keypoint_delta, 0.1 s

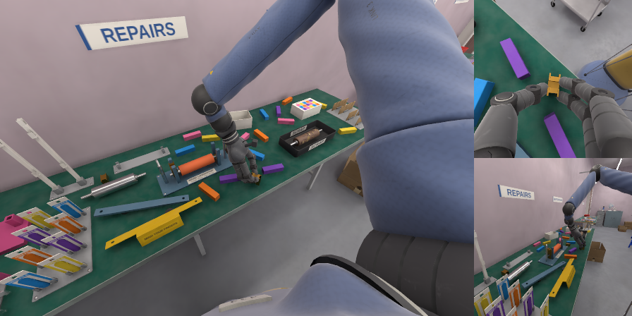R 65 563 464, 46 87 -19, -31 -4 -95, 16, tips 0 -20 176, 15 20 178, -15 18 178. Base. Camera 1370, 0 71 71, 100 0 0

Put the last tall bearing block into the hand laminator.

R500500500496499486505500513t500515494i500488496m500486495 B500500500
